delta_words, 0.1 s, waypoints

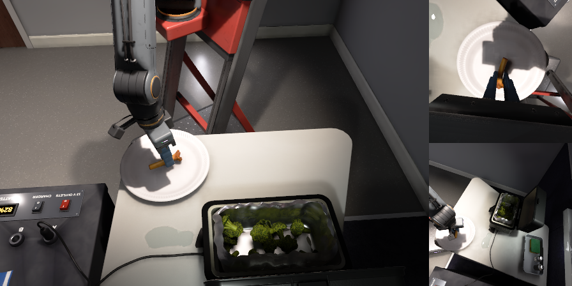R -133 698 531, 10 99 6, -52 0 85, 17. Camera 728, 0 76 64, 100 0 0

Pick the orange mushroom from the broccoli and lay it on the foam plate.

R right 0 open 23
